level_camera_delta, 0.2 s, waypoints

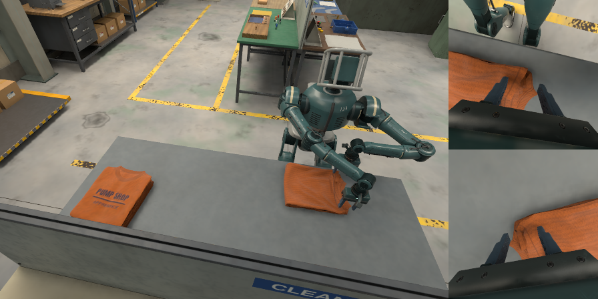R 656 1058 688, -4 100 1, -98 -5 18, 58. L 703 1057 916, -6 100 -1, 98 5 -19, 62. Base. Camera 1906, 2 70 72, 100 -3 0

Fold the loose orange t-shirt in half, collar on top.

R499504501500500499499 L499504500500500500500 B500500500
